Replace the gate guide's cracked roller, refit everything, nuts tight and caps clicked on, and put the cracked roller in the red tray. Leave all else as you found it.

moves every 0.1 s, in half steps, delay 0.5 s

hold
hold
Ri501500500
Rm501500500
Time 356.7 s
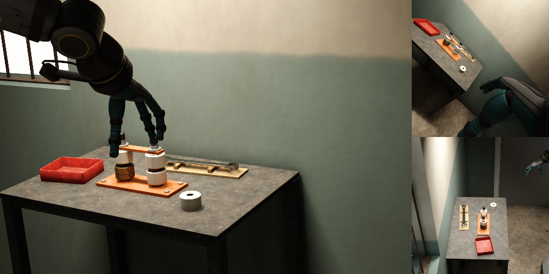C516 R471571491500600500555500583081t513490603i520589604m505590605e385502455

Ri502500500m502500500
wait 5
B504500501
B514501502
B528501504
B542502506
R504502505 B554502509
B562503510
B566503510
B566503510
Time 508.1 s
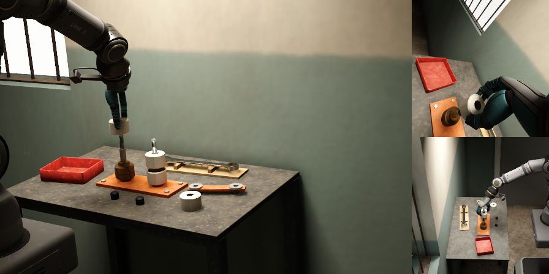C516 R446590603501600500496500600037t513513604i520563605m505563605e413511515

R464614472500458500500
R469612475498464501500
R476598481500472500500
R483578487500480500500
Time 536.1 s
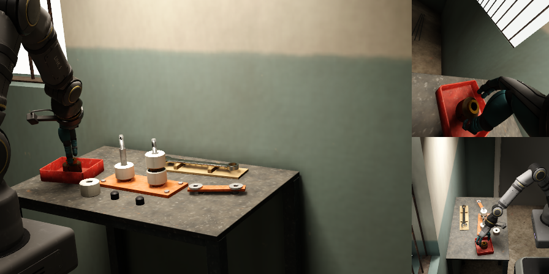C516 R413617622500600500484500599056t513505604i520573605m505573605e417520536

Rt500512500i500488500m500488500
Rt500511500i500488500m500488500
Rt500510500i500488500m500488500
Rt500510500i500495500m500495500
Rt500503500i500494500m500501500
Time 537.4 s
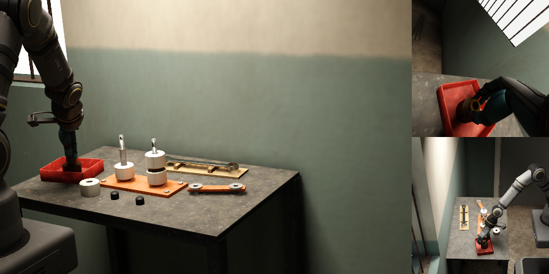C516 R413617622501600500484500599021t513521604i520554605m505555605e417521536

R503488498
R510476493i499496500
R523454488498502501500t500506499i499495499m500496499
R541430478500506500500t501507499
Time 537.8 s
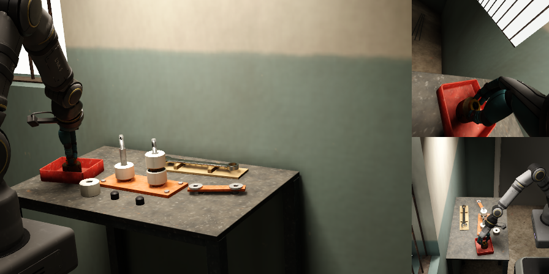C516 R414617622501600500484500599020t513521604i520555605m505554605e417521536

R558412470500508500500
R569408462500510500500t501508498
R576408459498510501500
R586422455498512501500
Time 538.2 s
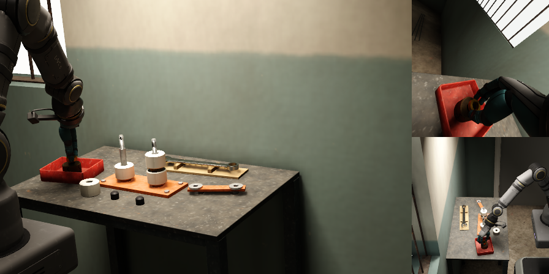C516 R415614621500600500485500599020t513522604i520554606m505554605e417519534

R593440451500514500500m500496499
R598468448500514500500t501508498
R594492449500514500500
R580510456500512500500m500496498
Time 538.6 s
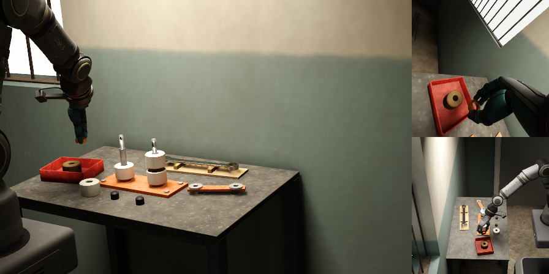C516 R423601617500600500489500599020t513522605i520554606m505554605e415515527

R558520470
R533520484500506500500
R515514494
hold
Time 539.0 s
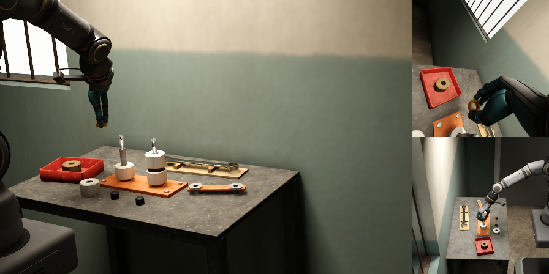C516 R438592609500600500496500600019t513522604i520554606m505554605e413512519

hold
hold
R500502500
R500506500
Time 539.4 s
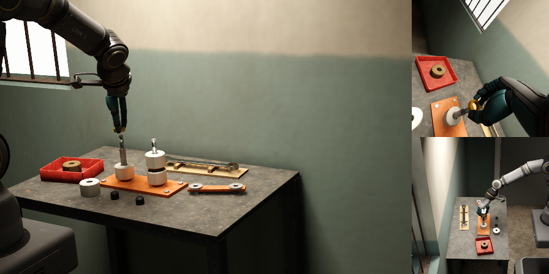C516 R447595604500600500501500600019t513522604i520554606m505553605e415512517

R500512500
R500520500
R500532500
R502544499
R502558499
R502564499
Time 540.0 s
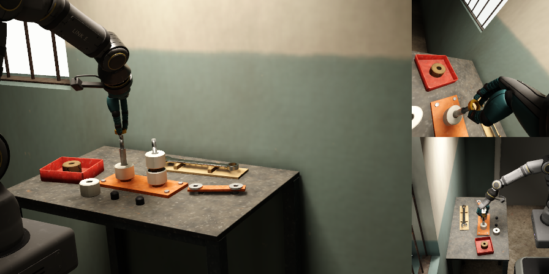C516 R447596604500600500502500600019t513522604i520554606m505553605e415513518

R502566499
R500562500
R502546499
R500530500
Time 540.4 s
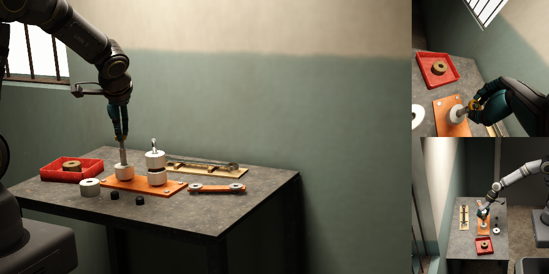C516 R447600604500600500501500600019t513522604i520554606m505553605e417513519

hold
hold
hold
Rt500506499m500497499
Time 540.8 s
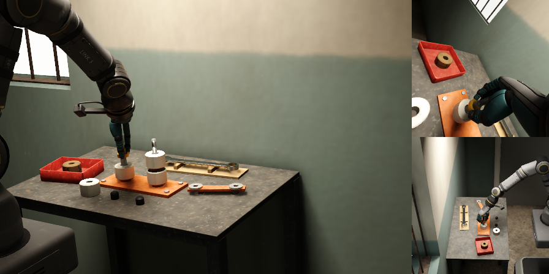C516 R447611604500600500502500600019t513522604i520554606m505554605e422516522

Rt500502500i500499500m500499500
Rt500499500i500501500m500501500
Rt500499500i500502500m500501500
Rt500498500i500502500m500502500
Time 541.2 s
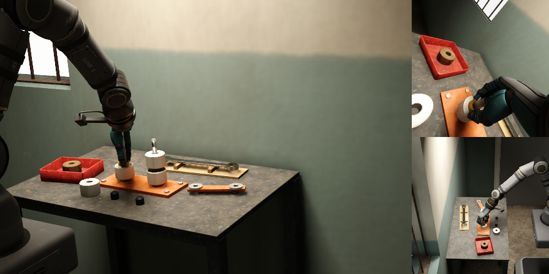C516 R447614604500600500502500600019t513522604i520554606m505554605e425517523

Rt500498500i500503500m500503500
Rt500495500i500508500m500507500
Rt500489500i500515500m500514500
Rt500485500i500520499m500516500
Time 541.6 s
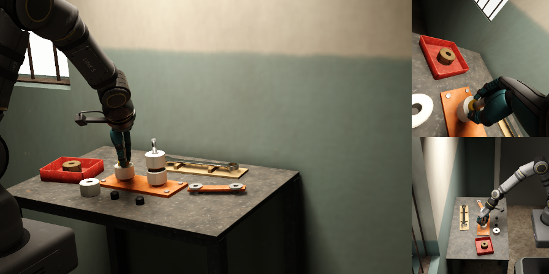C516 R447614604500600500502500600021t513521604i520555606m505555605e425517523

Rt500489500i500512500m500514500
Ri500505500m500507500
Rm500502500
Ri500499500
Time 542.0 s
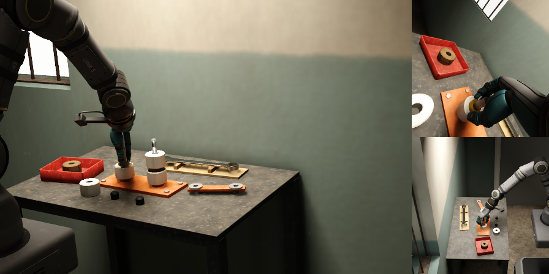C516 R447614604500600500502500600029t512518604i520560606m505559605e425517523

hold
R502498499
R502492499
R502486499
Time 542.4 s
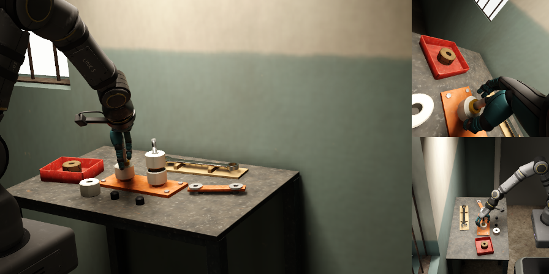C516 R447615604500600500502500600056t512505604i520574606m505574605e425517523

R500472500
R500460500
R500448500
R502442499
R503440500
R502442499
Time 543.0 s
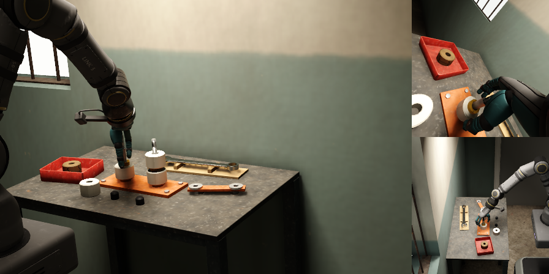C516 R447613604500600500502500600056t512505604i520574605m505574605e424517523

R495446496498494501500
R487452489500488500500
R473470480500476500500
R456496468500464500500
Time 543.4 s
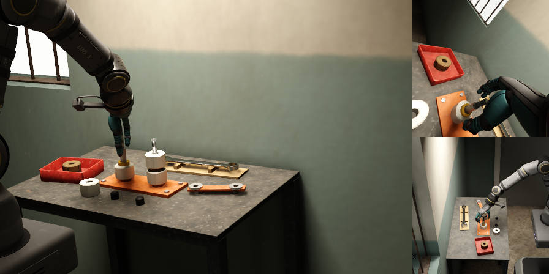C516 R447605604500600500502500600056t512505604i520574605m505574605e420515521

R445528459500454500500
R438556453498448501500
R440572455498448501500
R444576457498452501500
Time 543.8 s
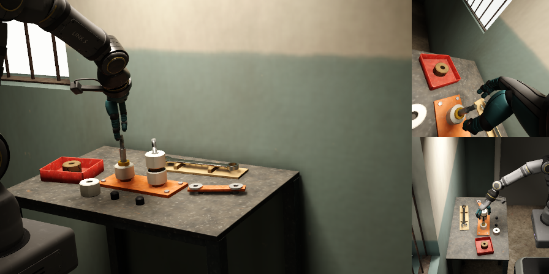C516 R446596603500600500496500600056t512505604i520574605m505574605e415512517

R455564466500462500500
R467548475500472500500
R482528486500484500500
hold
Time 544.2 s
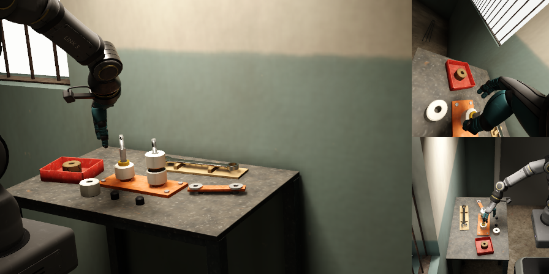C516 R437601597500600500473500596056t512505604i520574605m505574605e414512515

hold
hold
hold
R503506500
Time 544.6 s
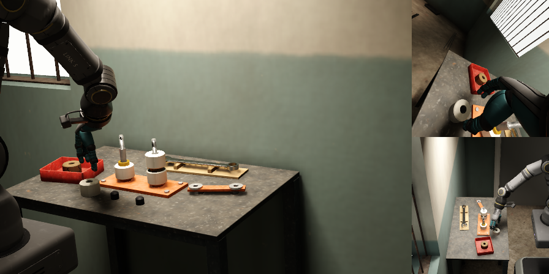C516 R430611591500600500452500588056t512505604i520574605m505574605e417513517

R503516500
R503528500
R502538499
R502542499e521514522
R502540499
R502530499
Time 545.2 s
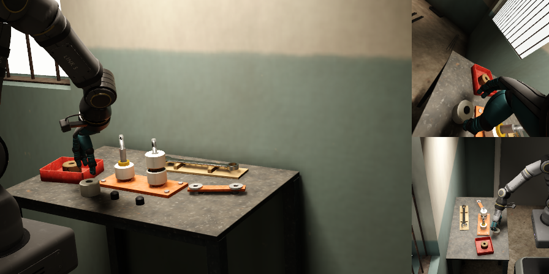C516 R429612591500600500451500587056t512505604i520574605m505574605e418513517

R502520499
hold
hold
R501500502
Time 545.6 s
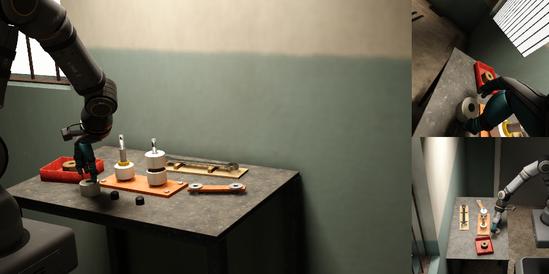C516 R429618590500600500451500587056t512505604i520574605m505574605e421515520

hold
hold
hold
Rt500506500i500495500m500494500
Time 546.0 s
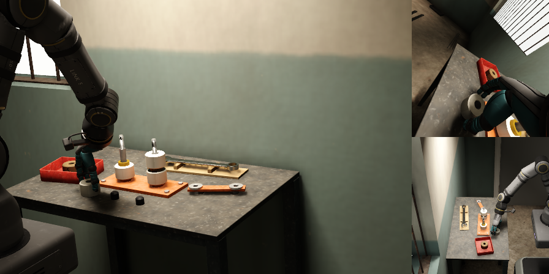C516 R430622590500600500451500587056t512505604i520574605m505574605e423516522

Rt500511500i500489500m500489500
Rt500512500i500489500m500488500
Rt500503500i500499500m500499500
Rt501507499i500498499m500498499
Rt501511498i499496499m500497498
R501494502
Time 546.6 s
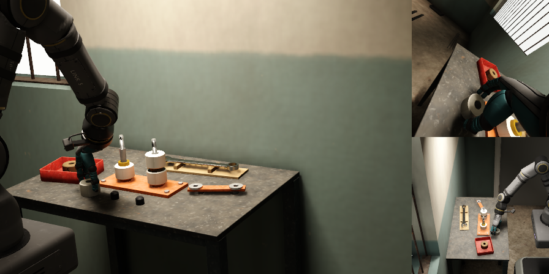C516 R430622590500600500451500587052t512507605i520571606m505571605e423516522

R504484502t500510499i499494500m500494499
R509462506i500493499
R515436511
R522410516
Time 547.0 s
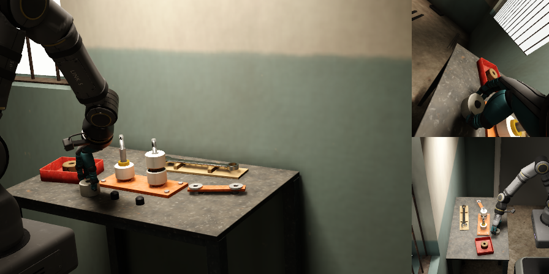C516 R430622590500600500451500587039t513514604i520566605m505566605e423516522

R527394520
R532386524
R535386524500502500500
R537400527500512500500
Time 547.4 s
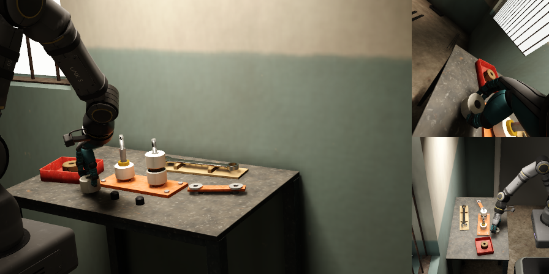C516 R430619591500600500451500587037t512515605i520565605m505564605e422516521

R542422531500530500500
R548454535500550500500
R550484538501568502500
R548504535501570502500
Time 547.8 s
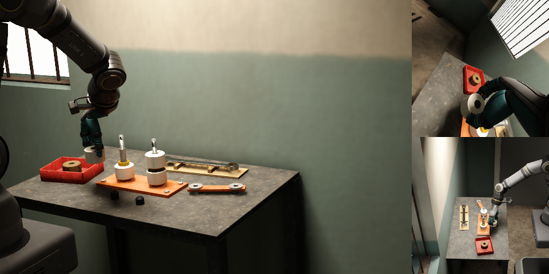C516 R435602594500600500451500587037t512514605i521564605m505564605e416513517

R537510527501560502500t501511498i499496500
R526508518502540499500
R513504511502522499500
hold
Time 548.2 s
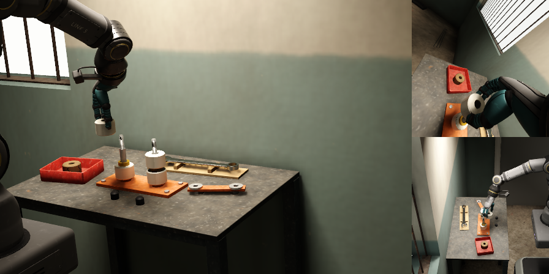C516 R441590599500600499467501595037t512514605i521564605m505564605e414512515

hold
hold
R502502499
R502506496
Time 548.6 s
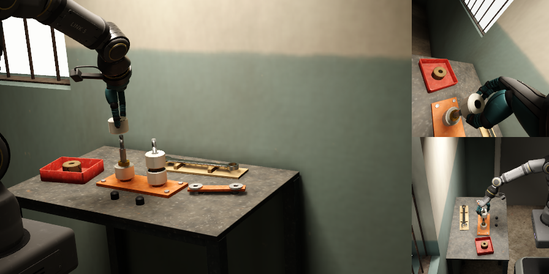C516 R447591604500600500499500600037t512515604i520565605m505564605e414512517

R502512496
R502518496
R502526499
R502536499
R503550500
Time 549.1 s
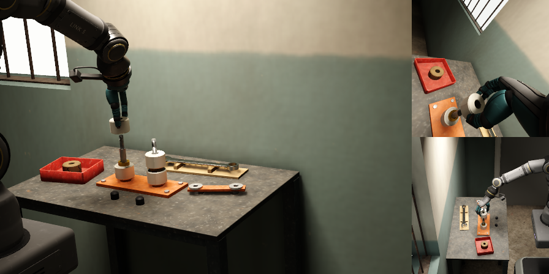C516 R447591604500600500501500600037t512515604i520565605m505564605e414512517

R502560499
R500562500
R500556500
R502542499
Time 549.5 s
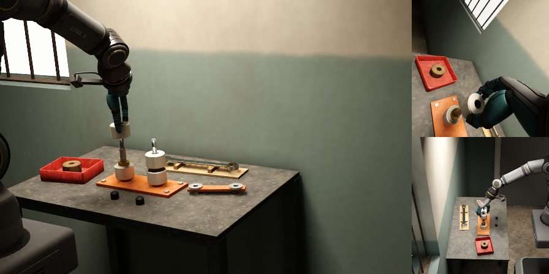C516 R448594604500600500501500600037t512515604i520565605m505564605e414512517

R502526499
R502512499
hold
hold
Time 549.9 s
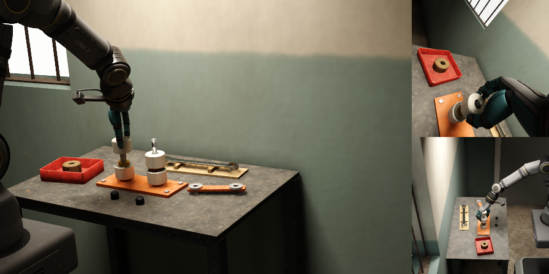C516 R448605604500600500501500600037t512515604i520565605m505564605e419514521

hold
Rt501507499m500496499
Rt500502500i500498500m500499500
Rt500499500i500501500m500501500
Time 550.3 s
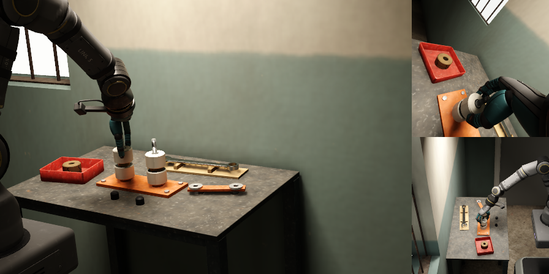C516 R448608604500600500501500600037t512515604i520565605m505565605e420515522

Rt500499500i500502500m500501500
Rt500498500i500502500m500502500
Rt500498500i500502500m500502500
Rt500494500i500505500m500506500
Rt500492500i500506500m500506500
Rm500505500
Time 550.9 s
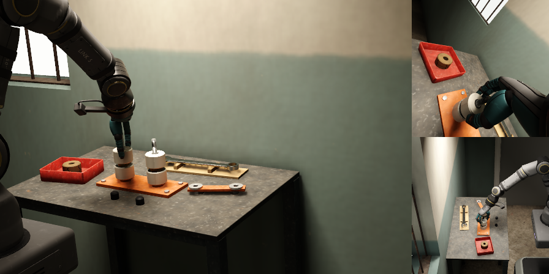C516 R448608604500600500501500600040t512514604i520567606m505566605e421515522

hold
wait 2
R501498502
R501492502
R501484502
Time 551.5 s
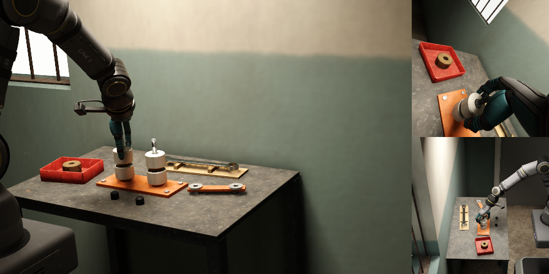C516 R448608604500600500501500600053t512507605i520573606m505572605e421515522

R500468500
R502456499
R502444499
R505442496
R520446490498502501500
R540456483500504500500
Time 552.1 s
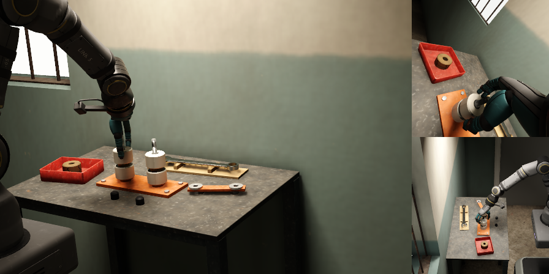C516 R448608604500600500501500600055t512505604i520574606m505573605e420515522

R569472472500506500500
R592486460500510500500
R607496454500510500500
R614504449498512501500
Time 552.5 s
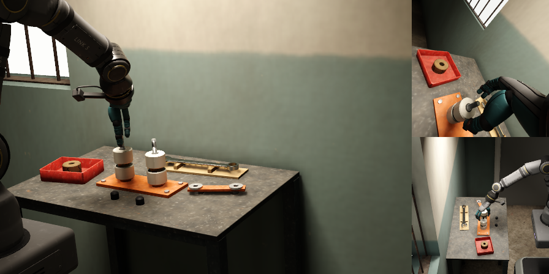C516 R448600604500600500501500600055t512505604i520574606m505573605e416513519

R615516450500510500500
R613528452500510500500
R609542452500510500500
R607552454499510498500
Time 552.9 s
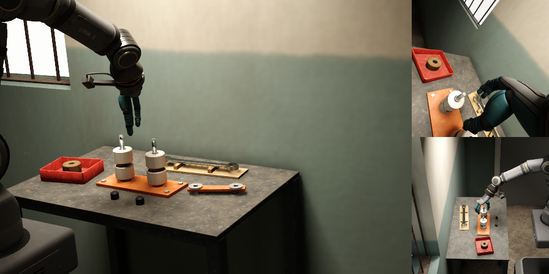C516 R457594600500600500504500600055t512505604i520574606m505573605e417513517

R601556455499510498500
R594554459499508498500
R577544466500508500500
R555532474
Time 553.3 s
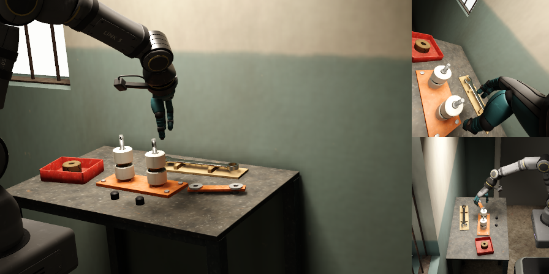C516 R475596592500600500510500600055t512505604i520574606m505573605e424515518

R532518486
hold
hold
hold
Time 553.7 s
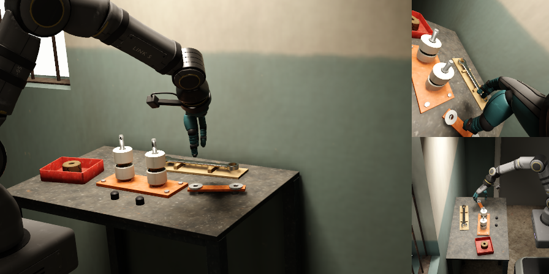C516 R492604585500600500515500599055t512505604i520574606m505573605e434521520

R500500500
hold
R500504500t500506500i500495500m500494500
R500512500500498500500i500490500m500489500
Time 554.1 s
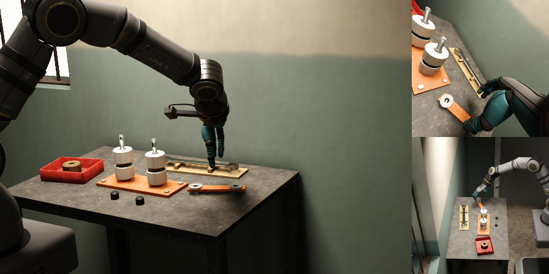C516 R499609581499600500518500598055t512505604i520574606m505573605e439524520

R500526500500494500500i500490500m500495500
R500538497500492500500t500505500i500496500m500495500
R500548497500492500500t500504500i500497500m500497500
R500552497t500504500
R500552500t501500500m500499500
R500550500t501504499i499497499m500497499
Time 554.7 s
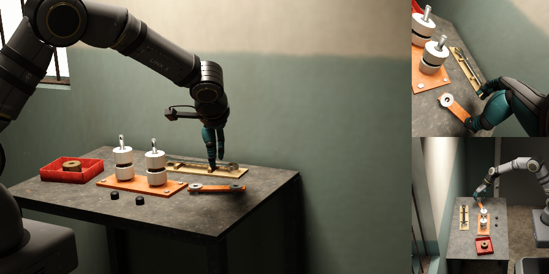C516 R499610581500600500517500599045t512510604i520567606m505566605e439524520

R500542500t500502500i500499500m500500499
R500530500t500503500i500498500m500498500
R500518500t499500500i500501500m500501500
hold
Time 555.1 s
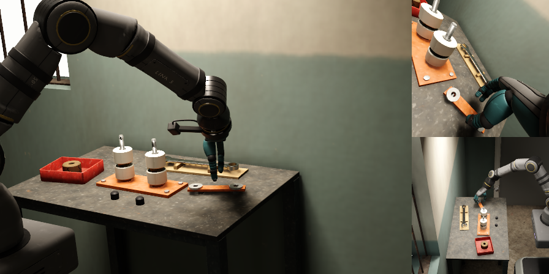C516 R499617581500600500513500599036t512514604i520563606m505563605e443527520

R501504502m500501500
hold
hold
hold
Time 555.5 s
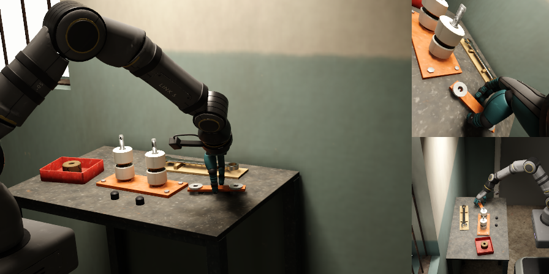C516 R499624581500600500513500599033t513516604i520561605m505562605e446530520

Rt500502500i500498500m500498500
Rt500508500i500492500m500492500
Rt500511500i500488500m500489500
Rt500506500i500494500m500495500
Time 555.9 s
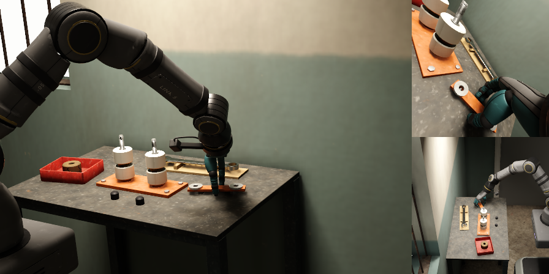C516 R499625581500600500513500599034t512516604i520562605m505562605e447531521

Rt501504499
Rt501508498i499498499m500498499
Rt501511497i499496498m500496498
R500498500
Rt501511497i499494498m500494498
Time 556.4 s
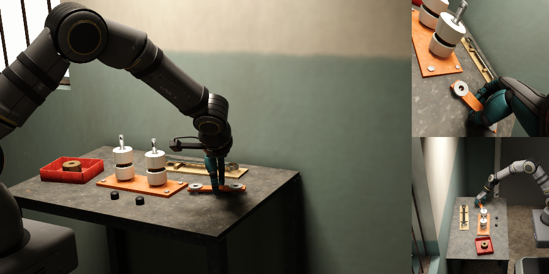C516 R499625581500600500513500599019t512522604i520554606m505555605e447531521

R500496500
hold
R500494500
R500492500
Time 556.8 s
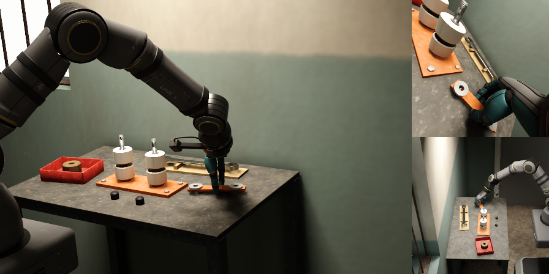C516 R499625581500600500513500599018t513524604i520555605m505555605e447531521

R500484500
R497474500
R494460502500502500500
R488446504
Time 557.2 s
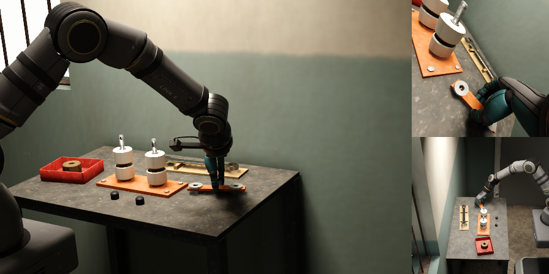C516 R499625581500600500513500599018t513524604i519555605m506554605e447531521

R482436509500506500500
R475426511500506500500
R472422513500508500500
R469420512500508500500
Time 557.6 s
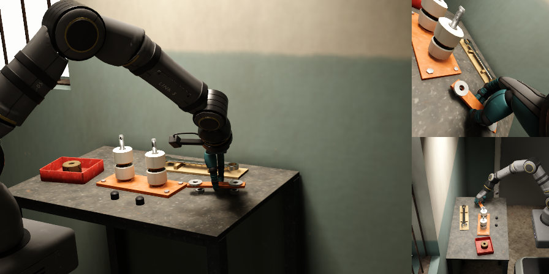C516 R499622581500600500513500599018t513524604i519555605m506554605e446530520

R469420512500508500500
R468422514500510500500
R462432516500512500500
R454444519500512500500
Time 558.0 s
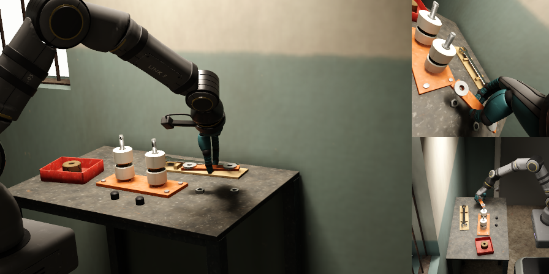C516 R496612582500600500516500599018t513524604i519555605m506554605e440525520

R443460524500514500500
R434474528500518500500
R428486530500520500500
R423494534501522502500
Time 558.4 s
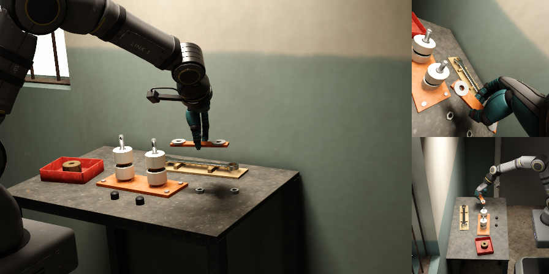C516 R490598585500600500522500598018t513524604i519555605m506554605e429518518

R423498534501522502500
R420500534501522502500
R422500532500520500500
R426504532500520500500
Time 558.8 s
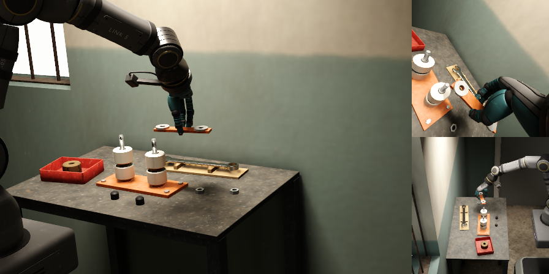C516 R482593588500600500530500596018t513524604i519555605m506554605e423515517

R438510528500516500500
R452514523501514502500t500511497i500495499
R468516514501510502500
R483516507
